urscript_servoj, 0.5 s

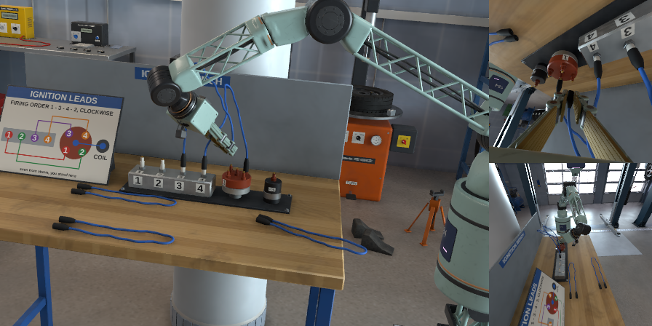R joints -11 60 62 -30 98 -35, 862 -7 171, -46 -60 -66, 80 -60 -1, 16. Torso joints 162. Base. Camera 604 1558 692, 12 -93 -34, -99 -15 7
servoj([-0.1959, 1.0386, 1.0834, -0.5274, 1.7113, -0.6110])
rq_move(231)
set_torso([0.162])
set_base([0.000, 0.000, 0.0000])

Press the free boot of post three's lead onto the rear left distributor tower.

servoj([-0.1949, 1.0353, 1.0950, -0.5245, 1.6978, -0.6069])
rq_move(255)
